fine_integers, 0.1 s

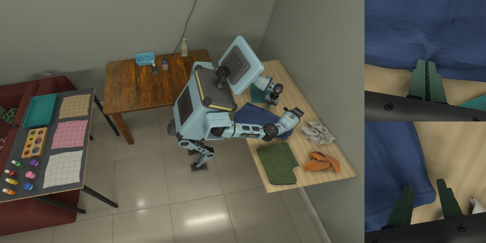R 727 -129 863, 30 25 -92, 71 59 39, 35. L 596 36 841, -25 -23 -94, -68 74 0, 3. Base. Camera -225 -876 2207, 4 55 -83, 99 -14 -4
72654,-12857,86259,12501,26483,5335,3506,59558,3617,84134,10212,-26273,1778,280,0,0,0

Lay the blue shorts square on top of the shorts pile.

72135,-13175,88959,12501,26476,5341,3506,59564,3618,84144,10205,-26287,1769,165,0,-18,-1
